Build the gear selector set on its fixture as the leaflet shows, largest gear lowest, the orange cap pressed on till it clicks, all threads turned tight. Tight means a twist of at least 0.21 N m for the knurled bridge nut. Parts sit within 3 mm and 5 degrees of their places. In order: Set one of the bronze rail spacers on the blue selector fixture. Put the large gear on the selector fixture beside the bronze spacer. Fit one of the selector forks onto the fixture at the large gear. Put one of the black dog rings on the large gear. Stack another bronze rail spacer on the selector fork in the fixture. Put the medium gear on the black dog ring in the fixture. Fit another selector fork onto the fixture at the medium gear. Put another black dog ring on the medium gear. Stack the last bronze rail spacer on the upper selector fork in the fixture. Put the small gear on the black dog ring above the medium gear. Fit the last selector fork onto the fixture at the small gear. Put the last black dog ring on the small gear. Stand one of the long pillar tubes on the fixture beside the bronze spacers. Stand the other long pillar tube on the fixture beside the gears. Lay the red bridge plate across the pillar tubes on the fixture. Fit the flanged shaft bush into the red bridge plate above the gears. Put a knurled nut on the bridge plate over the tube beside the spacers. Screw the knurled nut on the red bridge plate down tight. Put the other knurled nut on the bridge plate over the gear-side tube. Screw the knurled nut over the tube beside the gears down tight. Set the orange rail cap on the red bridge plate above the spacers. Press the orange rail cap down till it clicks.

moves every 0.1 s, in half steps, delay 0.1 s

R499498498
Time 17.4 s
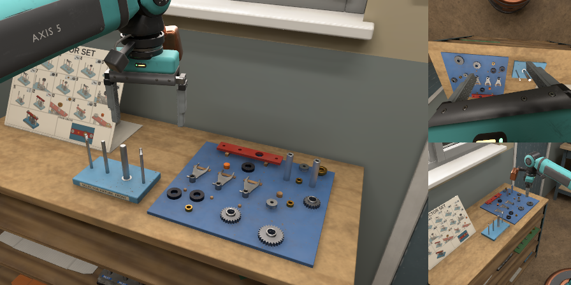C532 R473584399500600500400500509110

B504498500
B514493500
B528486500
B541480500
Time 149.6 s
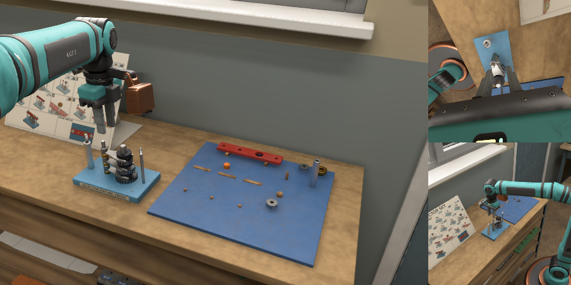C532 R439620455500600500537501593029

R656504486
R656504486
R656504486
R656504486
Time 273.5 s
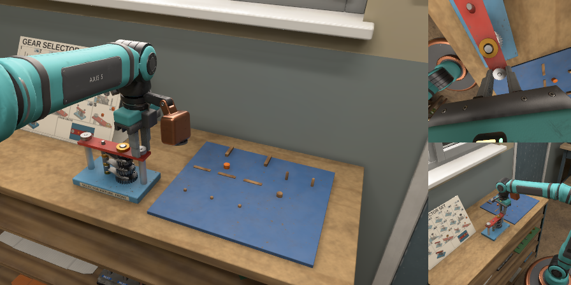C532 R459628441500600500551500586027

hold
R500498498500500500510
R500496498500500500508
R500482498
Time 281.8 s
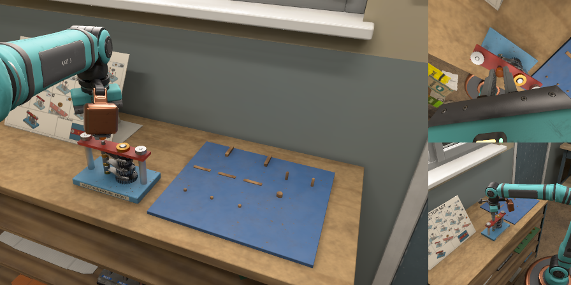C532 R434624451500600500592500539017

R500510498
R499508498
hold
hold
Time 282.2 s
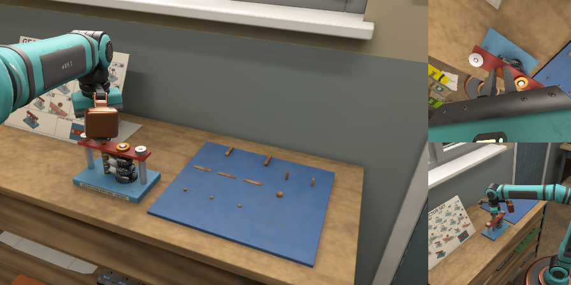C532 R433626451500600500592500539017

R500498498
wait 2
R500500498
R500502498
R500508498
R500510498
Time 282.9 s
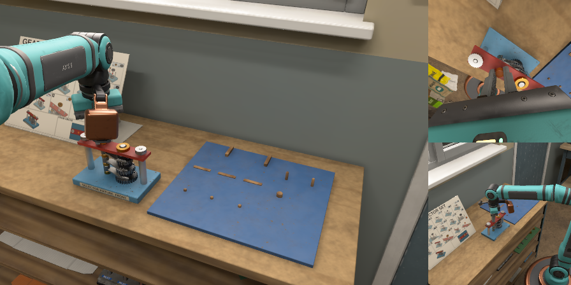C532 R433627451500600500592500539017

R500512498
R500516498
R500520498
R500522498
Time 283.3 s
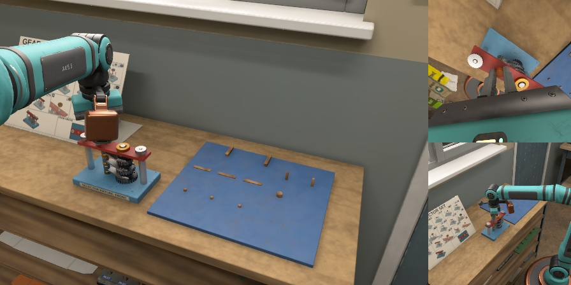C532 R433628451500600500592500539017

hold
hold
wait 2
R500506498
R502500499500500500510
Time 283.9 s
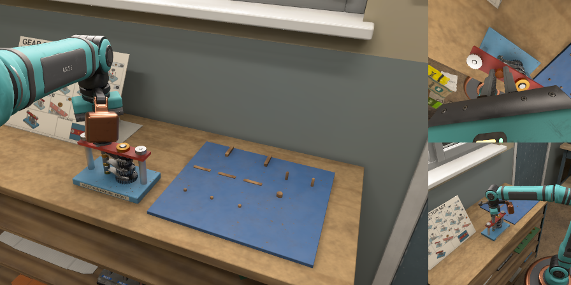C532 R433629451500600500592500540017

R502498499500500500507
hold
hold
R500496498
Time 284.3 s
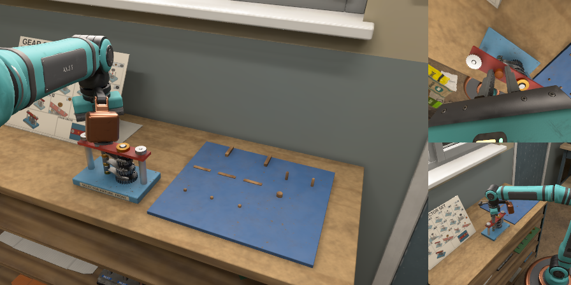C532 R434629451500600500592500540023

R499488498
R499480498
R499472498
R499472498
R499480498
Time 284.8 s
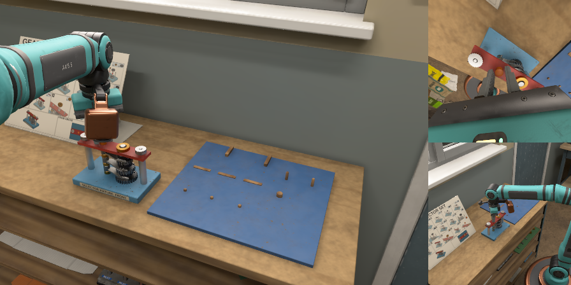C532 R434626451500600500592500539024

hold
hold
R500498498500500500476
hold
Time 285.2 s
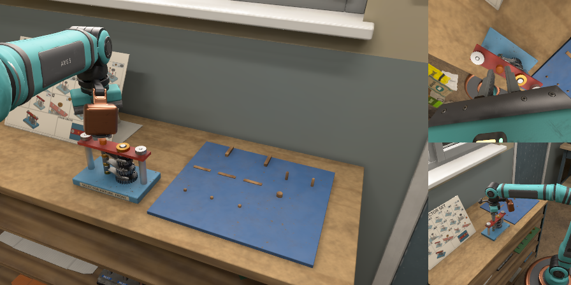C532 R433624451500600500592500539024

hold
hold
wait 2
R499502498
R497506497
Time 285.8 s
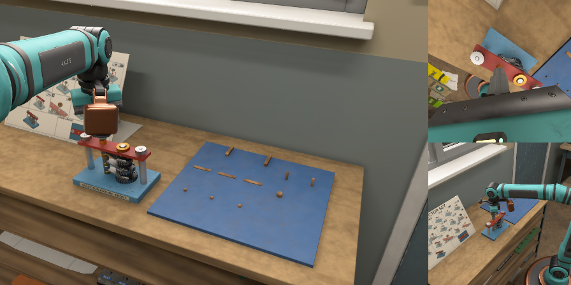C532 R433624451500600500592500539000

R497508497
R498510500
R500512500
R500516500
R500520500
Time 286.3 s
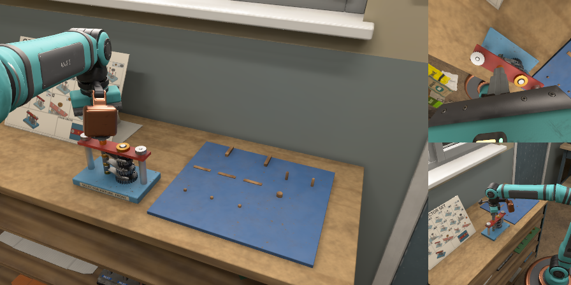C532 R433625451500600500592500539000

R500524500
hold
R500524500
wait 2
R498512500
R498504500
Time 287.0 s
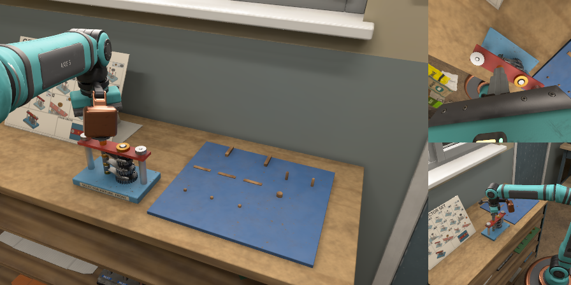C532 R433625451500600500592500539000

R498496500
R500492498
R500490498
R501490496502500499524
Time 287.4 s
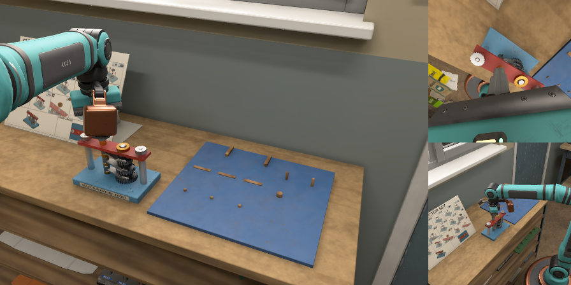C532 R433625451500600499592500539000

R499494498
hold
hold
R500500498
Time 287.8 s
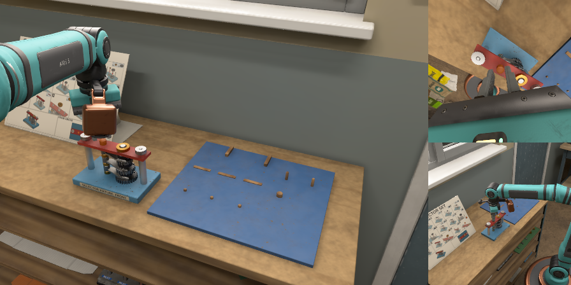C532 R433624451501600500592499540024

R500506498
R500514498
R500518498
R500516498
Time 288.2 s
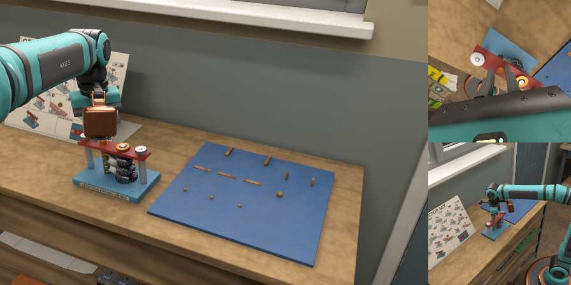C532 R433626451501600500592499539024

R500510498
hold
hold
R499498498500500500483
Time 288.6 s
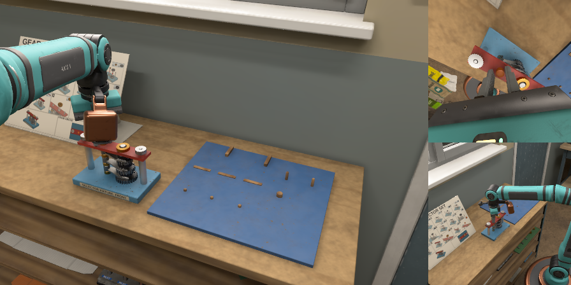C532 R433628451501600500592499539024

hold
hold
R499498498
hold
hold
R499496498
R499494498
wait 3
R499496498500500500510
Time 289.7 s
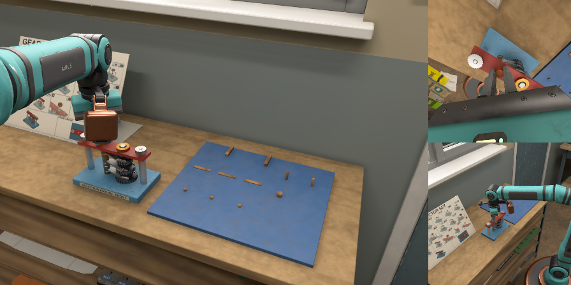C532 R433628451501600500592499539017

R499496498500500500507
R500482498
R500464498
R500428492
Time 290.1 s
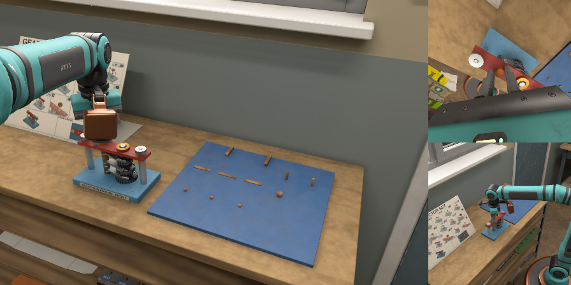C532 R433626451501600500592499539024

R497400479
R496390443
R493400407500500500536
R493418376
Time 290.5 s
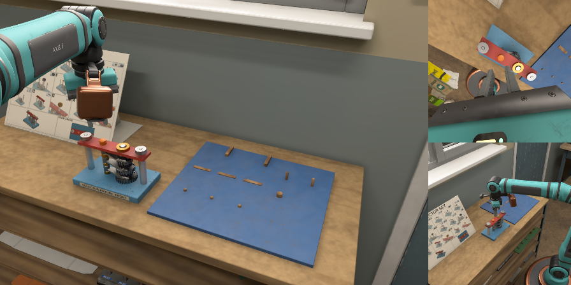C532 R433611446501600500592499539025

R491430368
R492446378
R493458399
R496470429
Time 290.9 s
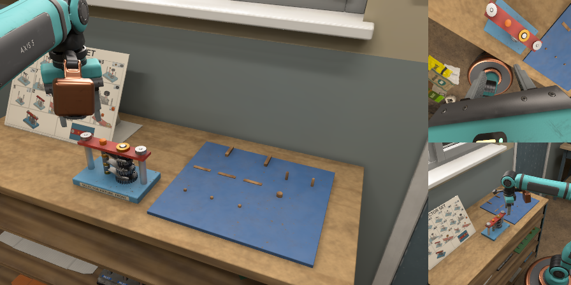C532 R431599424501600501592499539060

R497480454
R498488475
hold
hold
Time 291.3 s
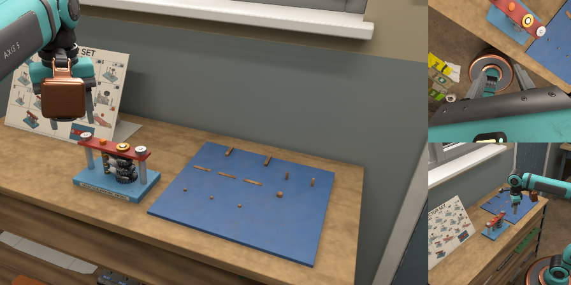C532 R431595416501600500592499539060

hold
hold
hold
hold
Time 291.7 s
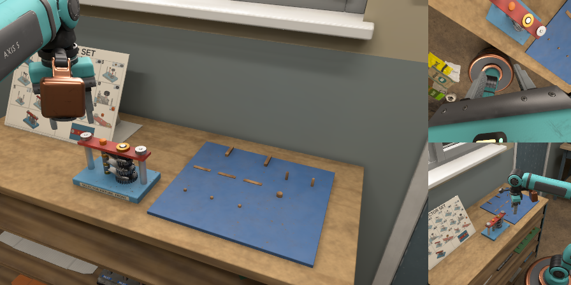C532 R431595416501600500592499539060

hold
hold
hold
hold
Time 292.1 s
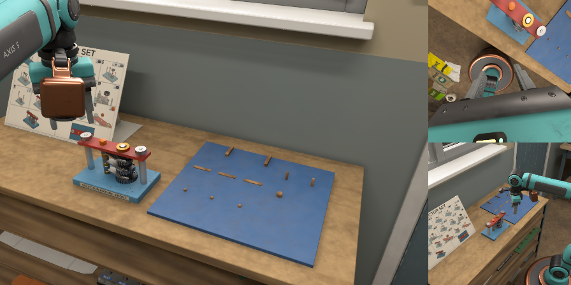C532 R431595416501600500592499539060

done
